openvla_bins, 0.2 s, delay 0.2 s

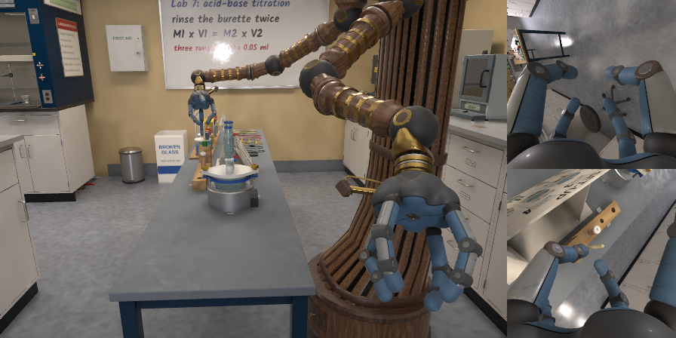R -254 -239 1807, 15 90 -41, -98 7 -20, 20, tips 0 -20 179, 146 0 158, 0 20 179, -146 0 157. L 224 167 499, -22 84 -49, -61 27 74, 70, tips 0 45 179, 45 0 179, 0 -45 179, -45 0 179. Base. Camera 522, -1 -96 -28

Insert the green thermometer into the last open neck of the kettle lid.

129 132 123 128 128 128 9 128 130 128 128 128 128 128 127 128 128 128 128 128 128 128 128 128 128 92 128 128 128 128 128 128 128 128 128 128 128 128 128 128 128
